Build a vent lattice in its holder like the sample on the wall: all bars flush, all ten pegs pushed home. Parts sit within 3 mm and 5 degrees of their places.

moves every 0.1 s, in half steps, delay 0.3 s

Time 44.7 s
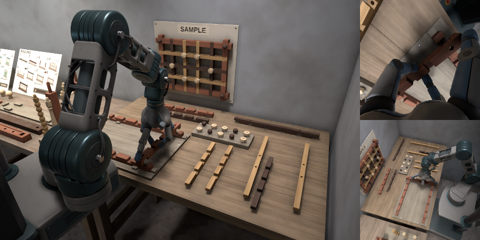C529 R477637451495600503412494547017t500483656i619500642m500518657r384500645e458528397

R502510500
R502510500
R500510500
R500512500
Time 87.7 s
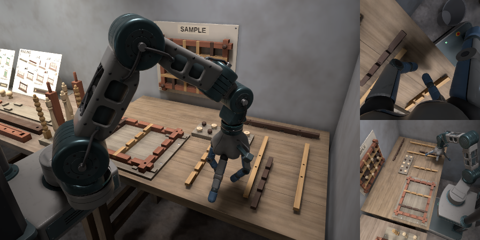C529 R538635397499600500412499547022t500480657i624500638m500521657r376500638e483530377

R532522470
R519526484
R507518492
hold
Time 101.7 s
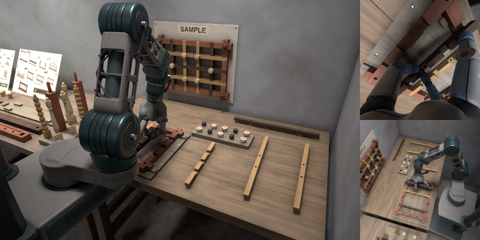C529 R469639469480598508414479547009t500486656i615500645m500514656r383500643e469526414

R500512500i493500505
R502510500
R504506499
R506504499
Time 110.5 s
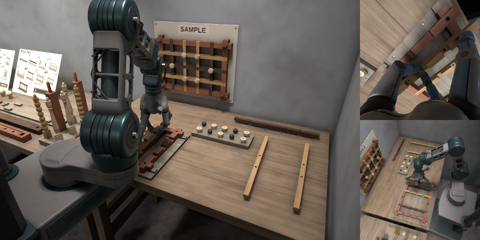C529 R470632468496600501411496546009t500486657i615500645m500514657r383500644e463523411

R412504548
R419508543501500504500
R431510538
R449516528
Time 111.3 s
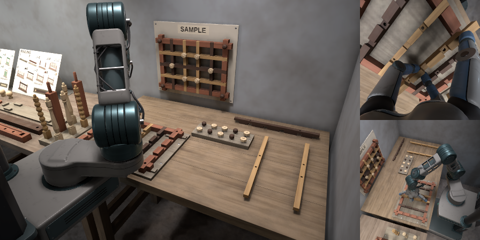C529 R439636485492600501412493547009t500486657i615500645m500514657r383500644e454527428

hold
hold
R500504500502500502500
R502508500503500505500
R502510498504500507500
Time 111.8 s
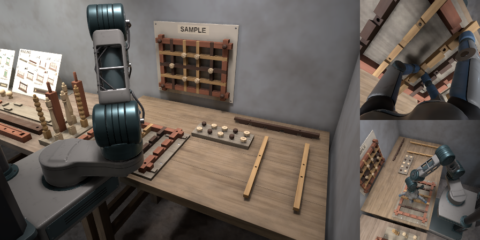C529 R438637486492600502412492547009t500486657i615500645m500514657r383500644e454527429

R503510497503500505500
R502510500
R500510500
R500512502
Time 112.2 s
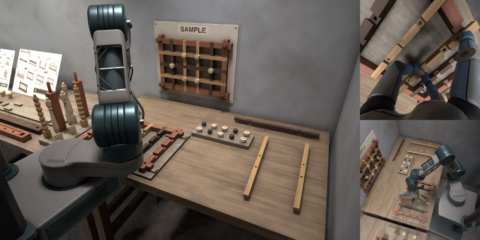C529 R438639485488599504412488547009t500486657i615500645m500514657r383500644e455528429

R500512500
R500510500
R502506500
R505504497
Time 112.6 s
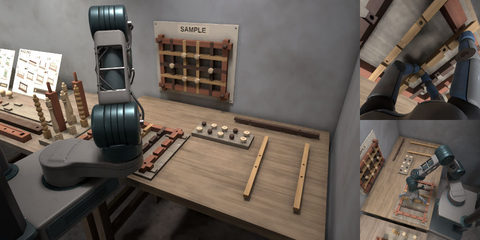C529 R438641486487599504412487546009t500486657i615500645m500514657r383500644e455529430

R507502496t500519489i493500505m500467476
R507502494
R505504497500502498500
R507504496497500497500
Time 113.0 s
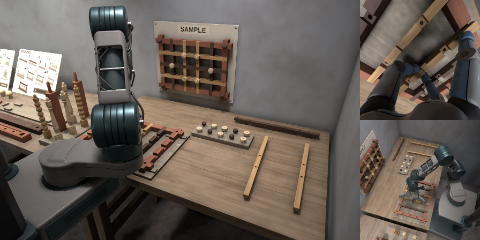C529 R439642485487599505412487546009t500486657i615500645m500514657r383500644e456529430

R506506499494500493500
R503510497494500491500
R502512500496500491500
R500512500496500493500
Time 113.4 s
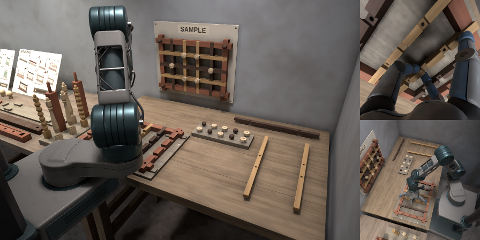C529 R439642485489599504412488546009t500486656i615500646m500515657r383500644e455529431

R500510500497500495500e491512506
R500508500i493500505m500466475r507500505
R500504500
hold
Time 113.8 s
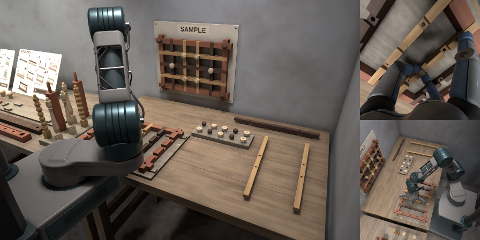C529 R439645485494600501412495547009t500486657i614500646m500514657r383500644e453530433

hold
hold
R502500500t500514492i495500503m500473482r505500504
Rt500505498i498500501m500490495r502500501
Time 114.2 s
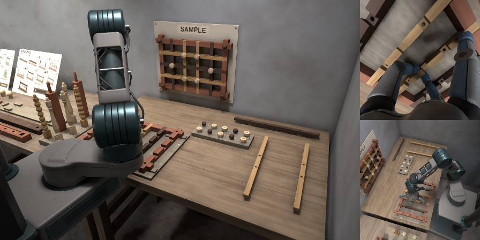C529 R439645485495600500412495547009t500486657i615500646m500514657r383500644e453531433

Rt500499500i501500500m500501500r501500500
Rt500497500i499500501m500503500r501500500
Rt500496500i499500501m500503500
Ri499500501m500502499r499500500
Rt500499500
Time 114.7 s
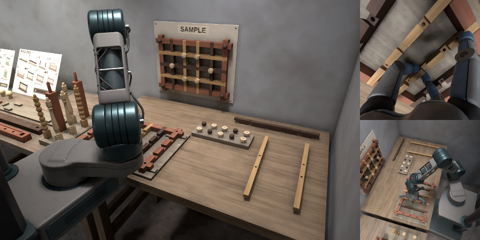C529 R439645485495600500412495547014t500484657i616500645m500517658r383500643e453531433

Rr500500501
Ri501500499
hold
Rr500500499
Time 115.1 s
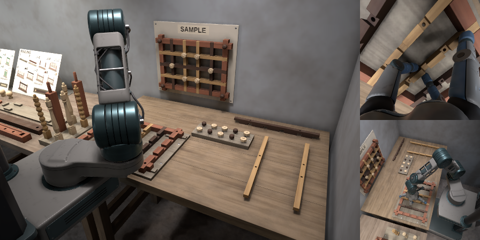C529 R439645485495600500412495547018t500482657i616500645m500519657r381500643e453531433

Rr499500499
Rr499500499
R498498500r499500499
R498492500r499500499
R502482500t500499500i497500502m500501500
R509470496i501500499m500502500r498500498
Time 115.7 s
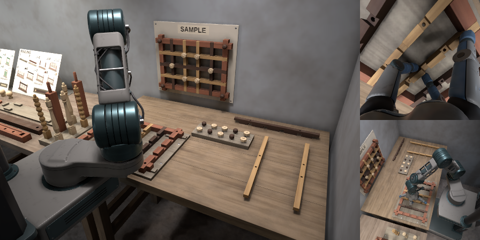C529 R439645485495600500412495547018t500482657i617500644m500519657r381500643e453531433

R523460491t500498500i504500496r498500498
R549462481i507500494r497500497
R575470471i506500495r497500497
R592482463500500498500i504500496
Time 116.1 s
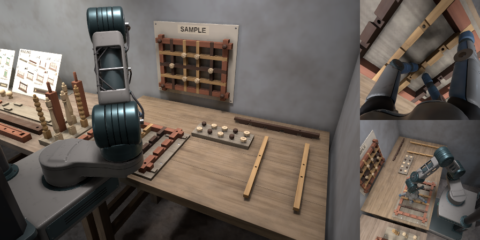C529 R441639484495600501412495547021t500481657i617500644m500520657r380500641e454528429

R600490461
R602496461i501500499r499500499
R602498459i501500499
R602500459500500498500
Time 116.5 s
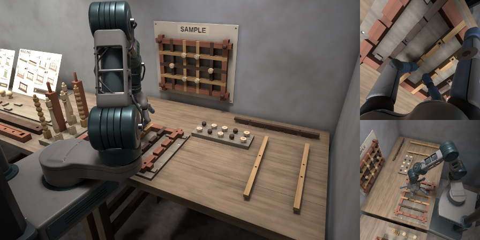C529 R459634477496600501412496546022t500480657i623500639m500521657r377500639e461525420

R602500461
R602500461e531508473
R602500461499500496500
R602500459
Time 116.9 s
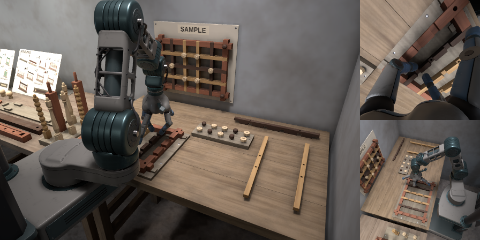C529 R481634468496600501411496546022t500480657i624500638m500521657r376500638e467524413

R602500461500498498500
R602500459
R602500461500500498500
R600500461
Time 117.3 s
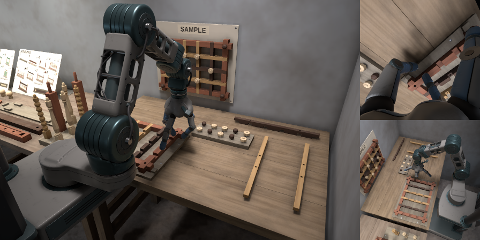C529 R503634459497600500411497545022t500480657i624500638m500521657r376500638e475527409

R602500461499500496500
R602500459
R602500461e544528488
R602500461
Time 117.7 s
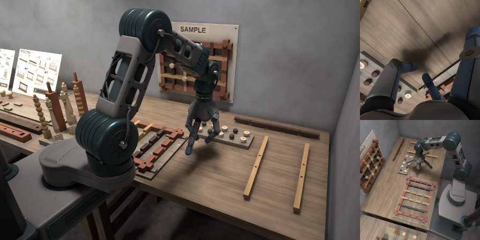C529 R525634451498600500411498545022t500480657i624500638m500521657r376500638e484530408

R602502459502500498500
R598504462
R595506465499500496500
R583512467499500496500
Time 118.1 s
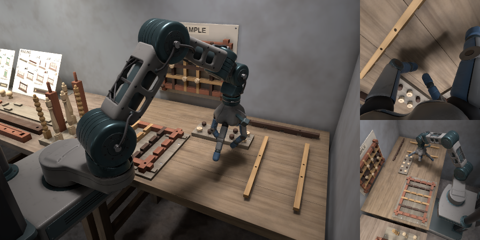C529 R547634442498600500411498545022t500480657i624500638m500521657r376500638e495536406

R566518475
R544522484
R525526492
R510518498
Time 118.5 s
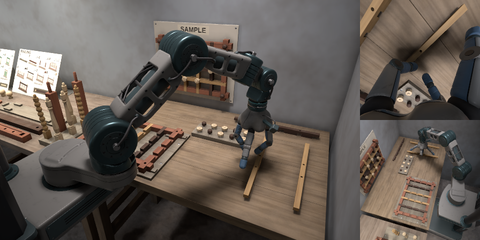C529 R564637435499600500410499544022t500480657i624500638m500521657r376500638e505544406

hold
hold
hold
R500512500
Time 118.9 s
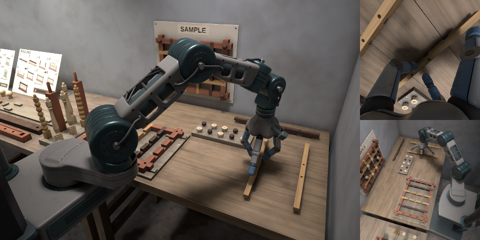C529 R568640433500600500410500544022t500480657i624500638m500521657r376500638e508547406

R500524500
R500528500
R500526500
R498520500
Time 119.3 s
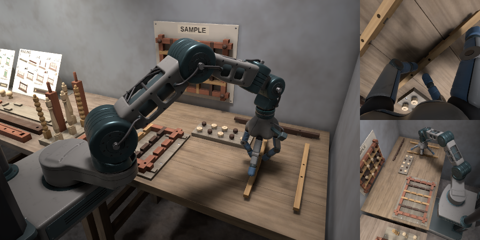C529 R568643433500600500410500545022t500480657i624500638m500521657r376500638e508548406

R498516500
hold
hold
hold
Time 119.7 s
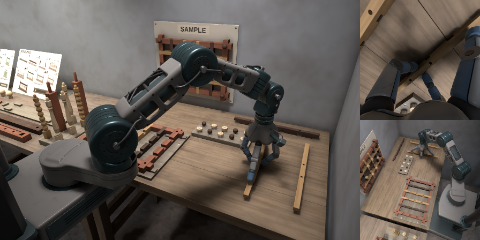C529 R568647434500600500410500545022t500480657i624500638m500521657r376500638e509549407

Rt500504500m500496500
hold
Rm500496500
Rt500504500m500496500
Rt500504500m500496500
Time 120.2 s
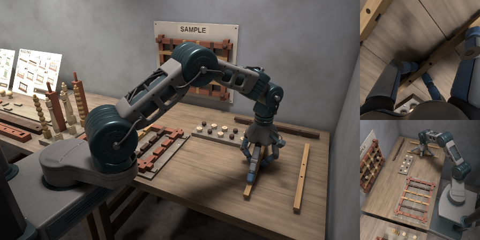C529 R568648434500600500410500545017t500482657i624500638m500518657r376500638e509550407

Rt500499500m500498500
Rt500510494i498500502m500483490r502500502
Rt500521487i496500504m500468478r505500504
Rt500526483i493500506m500463471r507500506
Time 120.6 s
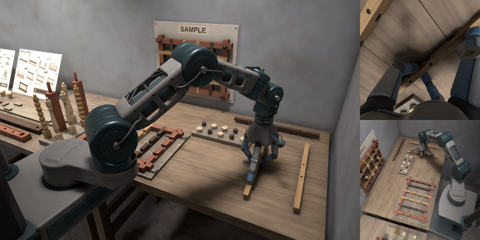C529 R568648434500600500410500545013t500484658i624500638m500516658r376500638e509549407

Rt500527482i493500505m500462469r507500505
Rt500527481i493500505m500461467r507500505
Ri493500505m500460466r507500505
Ri493500505r507500505
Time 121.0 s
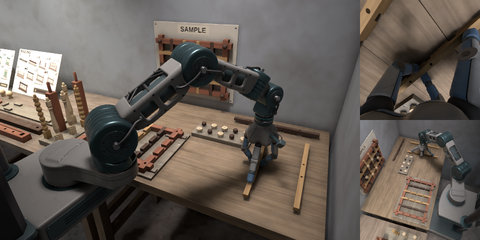C529 R567648434500600500410500545009t500486656i619500642m500514656r381500642e509550407

R500488500r507500505
R500466500
R489446505500502500500e479476490
R469436515500508498500
R444442527500518498500
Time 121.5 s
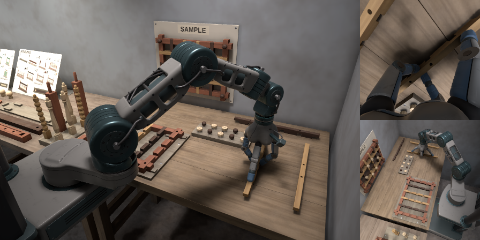C529 R568645434500600500410500545009t500486656i617500643m500514656r382500643e508548406

R422458538500526500500
R409476543498530500500
R405488544498534500500
R406496546498536500500
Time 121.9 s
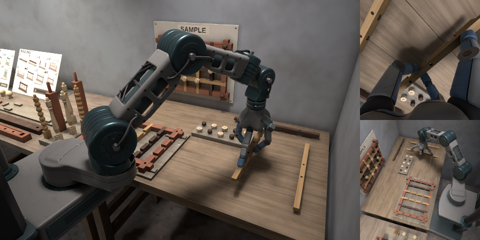C529 R557633439501600500416501555009t500486656i617500643m500514656r382500643e499539406

R407498543498536500500
R411500542498536500500e457486510
R413500542500536500500e461488511
R415500540500536500500
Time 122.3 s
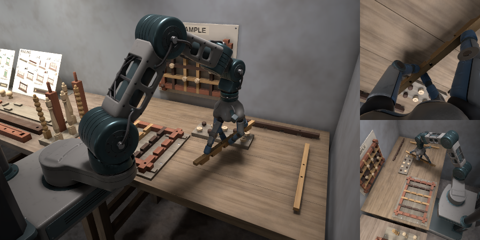C529 R537632448502600498434503575009t500486656i617500643m500514656r382500643e487531409

R417498541498534500500
R417500541498536502500
R418500539498536502500
R418500539498536500500
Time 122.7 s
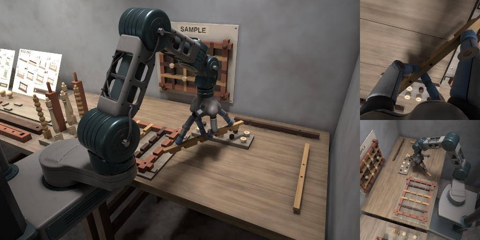C529 R519632457503600497456504590009t500486656i617500643m500514656r382500643e479528411

R418500539498536500500
R418500539498536502500
R418498539498536502500
R417498541498536500500e476504522
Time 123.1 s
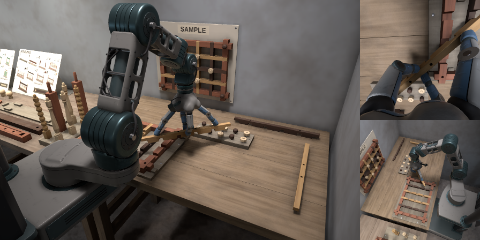C529 R501632466502600495482505598009t500486656i617500643m500514656r382500643e473526416

R413500542498536500500
R411500540498536502500
R408502545498536502500
R408502545500534502500
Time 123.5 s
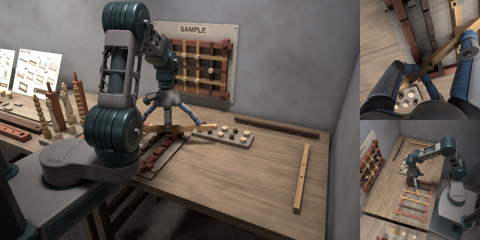C529 R483632474500600494509506599009t500486656i617500643m500514656r382500643e467526421

R409504543500532500500
R418508539498528502500
R430512534498522502500
R448518526500516502500
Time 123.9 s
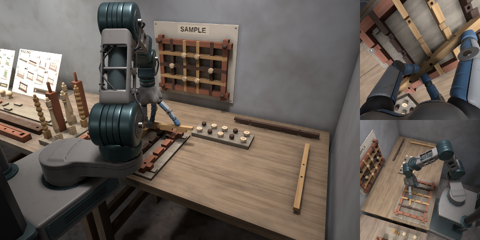C529 R463632484498600493535507594009t500486656i617500643m500514656r382500643e462527429

R467522516500510502500
R483520508
hold
hold
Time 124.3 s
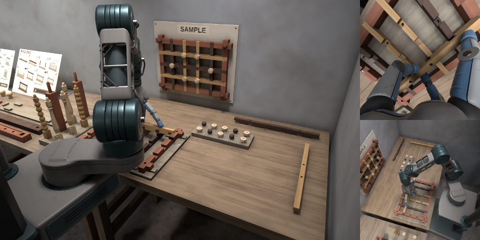C529 R451636489496600492546508588009t500486656i617500643m500514656r382500643e458529436

hold
R500502500
R498506500
R498508500
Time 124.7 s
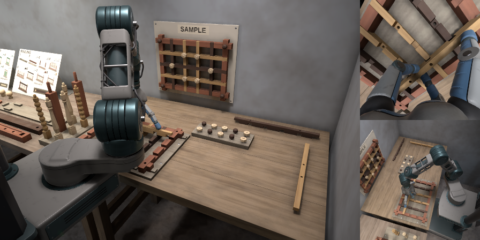C529 R451637490496600493547508588009t500486656i617500643m500514656r382500643e458529437

R500510500
R500510500t500526482i493500505m500459465
R500510500
R500512500
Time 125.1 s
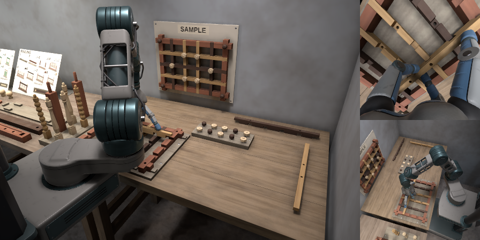C529 R451639490496600493546508588009t500486656i617500643m500514656r382500643e458530438

R500512500
R500508502
R503504503
R503502505
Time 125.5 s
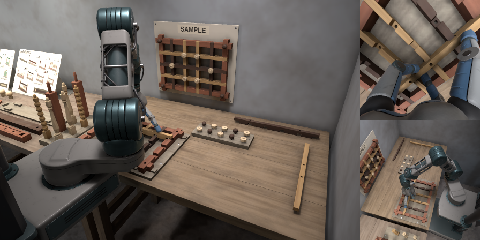C529 R451641490496600492546509588009t500486656i617500643m500514656r383500643e458531439

R502502508
R501500506
R503502505504500499500
R505504505506500499500
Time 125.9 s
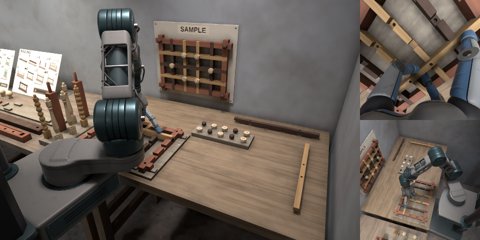C529 R451642491496600492547509588009t500486656i617500643m500514656r383500643e458531440

R503506503509500496500
R500508502509500496500
R500510500509500496500
R500510498
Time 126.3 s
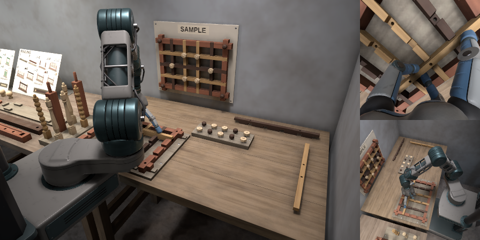C529 R451643491497600496547505588009t500485656i617500643m500513656r383500643e457531439

R500510498504500499500
hold
hold
hold
